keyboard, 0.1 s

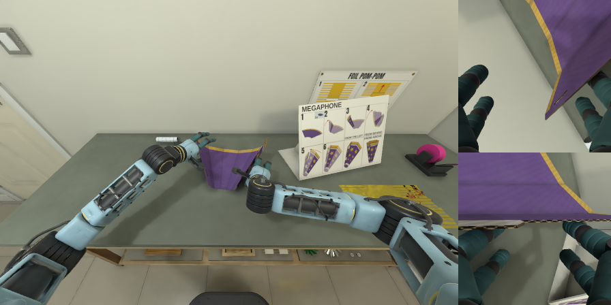R 110 464 387, 14 55 82, 39 -79 47, 54, tips 19 -35 131, 19 35 131, -19 35 131, -19 -35 131. L -104 418 478, 45 46 77, -51 84 -19, 90, tips 18 53 131, 19 -53 131, -19 -53 131, -19 53 131. Base. Head 0 43. Camera 523, 0 68 73, 100 0 0

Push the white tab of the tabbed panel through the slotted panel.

R> a7 r4 w6 i5 l5 L> d4 r4 e1
